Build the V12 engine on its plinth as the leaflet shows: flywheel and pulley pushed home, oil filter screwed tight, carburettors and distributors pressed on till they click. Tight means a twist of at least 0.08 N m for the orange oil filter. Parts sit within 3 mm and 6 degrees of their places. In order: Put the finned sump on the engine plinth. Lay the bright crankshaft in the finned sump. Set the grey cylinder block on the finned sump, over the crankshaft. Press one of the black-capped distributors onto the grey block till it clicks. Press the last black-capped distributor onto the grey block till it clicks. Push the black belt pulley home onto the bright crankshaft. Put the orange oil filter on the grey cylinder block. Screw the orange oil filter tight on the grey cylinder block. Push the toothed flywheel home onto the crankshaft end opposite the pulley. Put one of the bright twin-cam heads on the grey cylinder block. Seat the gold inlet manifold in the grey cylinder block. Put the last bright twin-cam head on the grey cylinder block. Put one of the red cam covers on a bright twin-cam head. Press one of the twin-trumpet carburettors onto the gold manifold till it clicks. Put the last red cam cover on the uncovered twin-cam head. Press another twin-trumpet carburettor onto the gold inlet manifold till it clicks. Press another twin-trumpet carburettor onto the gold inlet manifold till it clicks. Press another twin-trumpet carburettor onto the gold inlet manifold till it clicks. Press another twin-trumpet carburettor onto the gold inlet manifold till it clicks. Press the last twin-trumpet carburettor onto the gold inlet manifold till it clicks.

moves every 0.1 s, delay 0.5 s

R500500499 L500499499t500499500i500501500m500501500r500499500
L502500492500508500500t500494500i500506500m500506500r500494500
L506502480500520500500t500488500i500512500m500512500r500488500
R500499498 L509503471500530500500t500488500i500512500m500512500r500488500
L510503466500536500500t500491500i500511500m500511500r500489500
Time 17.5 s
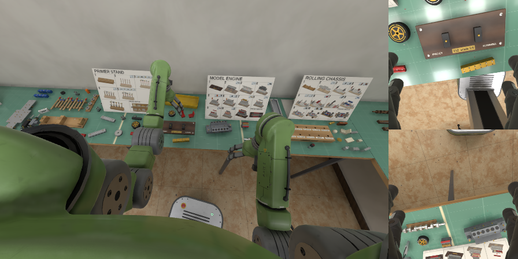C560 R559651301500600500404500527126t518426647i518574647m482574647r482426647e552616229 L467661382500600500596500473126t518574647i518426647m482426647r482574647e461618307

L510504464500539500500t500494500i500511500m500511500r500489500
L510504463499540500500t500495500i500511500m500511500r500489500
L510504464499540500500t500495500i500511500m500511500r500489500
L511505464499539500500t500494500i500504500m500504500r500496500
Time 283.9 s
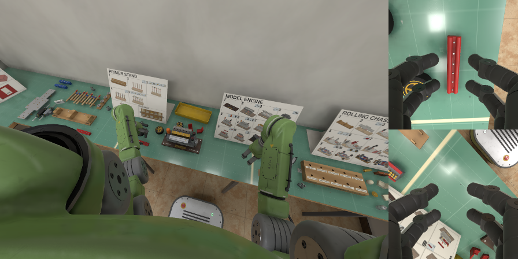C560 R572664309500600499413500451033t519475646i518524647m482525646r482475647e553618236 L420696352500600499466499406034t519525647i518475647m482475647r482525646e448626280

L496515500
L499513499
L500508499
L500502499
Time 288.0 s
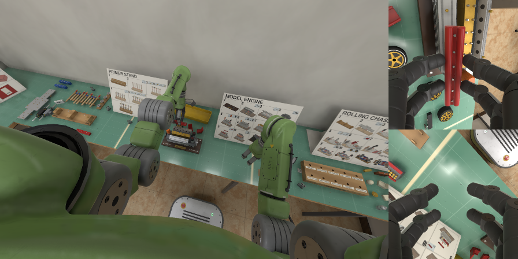C560 R571664308500600500413500451033t519475646i518524647m482525646r482475647e553618235 L481671367486588454475452416019t519518646i518483646m482482646r482517646e471597321

hold
hold
hold
L499501498501499500500
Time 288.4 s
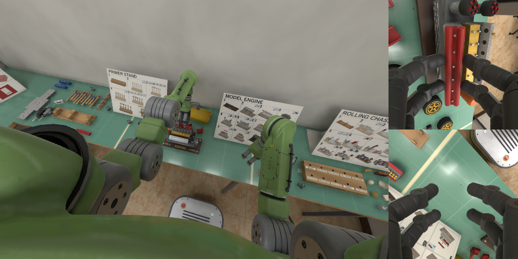C560 R571664308500600500413500451033t519475646i518524647m482525646r482475647e553618235 L486677364486586451476449417019t519518646i518483646m482482646r482517646e475598324

L498502497e498506497
L497503497e498508497
Re500500502 L498503497e499509498
Re500498502 L499504496e499509498
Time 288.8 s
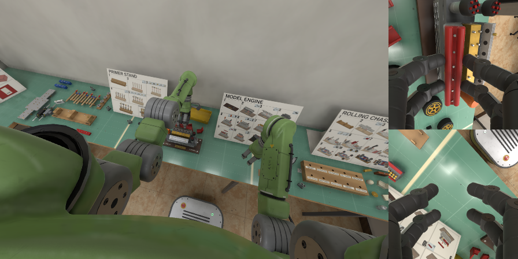C560 R571664308500600499413500451033t519475646i518524647m482525646r482475647e553618235 L486677364486586451476449417019t519518646i518483646m482482646r482517646e475598324

Re500497501 L499504496e499508498
L500502497
hold
hold
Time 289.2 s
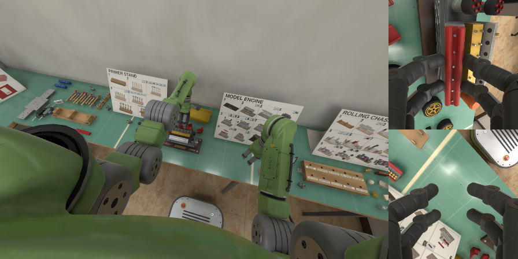C560 R571663308500600499413500451033t519475646i518524647m482525646r482475647e553617235 L486677364487587452477450416019t519518646i518483646m482482646r482517646e474601322

hold
Lt500499500i500502500m500502500r500498500
Lt500501500i500501500m500501500r500499500
Li500499500m500499500r500501500
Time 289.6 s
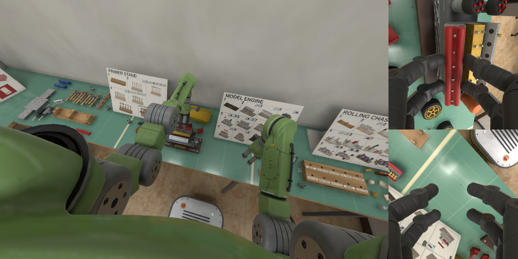C560 R571663308500600499413500451033t519475646i518524647m482525646r482475647e553616235 L486679363487587452477450417020t519518646i518482646m482482646r482518646e474603321

Lt500502500i500498500m500498500r500502500
Lt500502500i500497500m500497500r500503500
Lt500502500
Li500498500r500502500
Lt500502500i500498500m500498500r500502500
Li500498500r500502500
Lt500502500i500498500m500498500r500502500
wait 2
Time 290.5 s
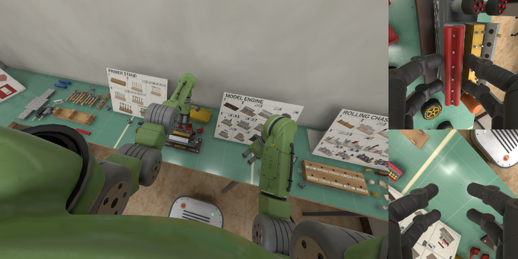C560 R571663308500600499413500451033t519475646i518524647m482525646r482475647e553616235 L485679363487587452477450417026t519521646i518479646m482479646r482521646e474603321

hold
Re500499501 L501487503t500504500i500496500m500496500r500504500e500496503
L502475506501502499500e501492503
Re500503502 L501474500504513498500e502499487
L499480489507525497500e502512467
L498484480509531495500
L497486476509533494500
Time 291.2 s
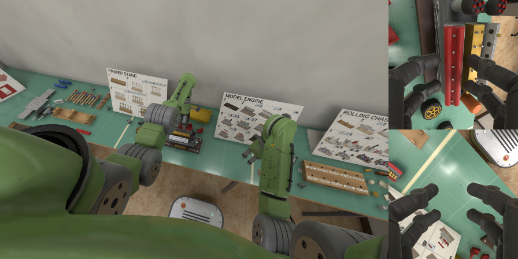C560 R571663308500600499413500451033t519475646i518524647m482525646r482475647e553616235 L486677363487587452477450417031t519524646i518477646m482476646r482523646e474602321

L496490474507533494500
L495493474506533493500
L494496473505533492500
L494497473504534491500
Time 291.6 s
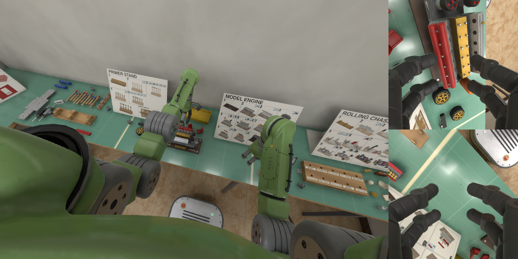C560 R571665308500600499413500451033t519475646i518524647m482525646r482475647e553618235 L485670361479592466449460423038t519527646i518473646m482473646r482527646e474608308

L494498473503534490500
L494498473502533490500
L494498474500531490500
L495499477499529491500
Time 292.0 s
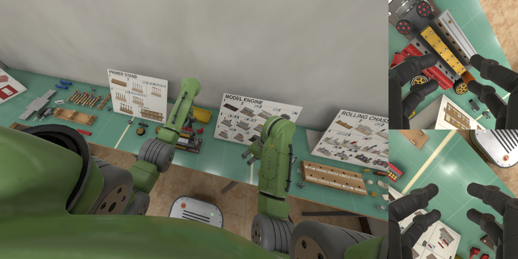C560 R571665309500600499413500451033t519475646i518524647m482525646r482475647e553618236 L484666353478596486418474449038t519527646i518473646m482473646r482527646e471616293

L496499481499524493500
L497499486498518494500
L498500492498510497500
L499500497
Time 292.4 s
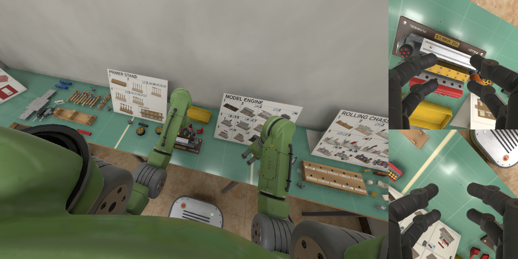C560 R571665309500600499413500451033t519475646i518524647m482525646r482475647e553618236 L482665341491600500400491499038t519527646i518473646m482473646r482527646e462627272

hold
hold
B500502500
B501505500
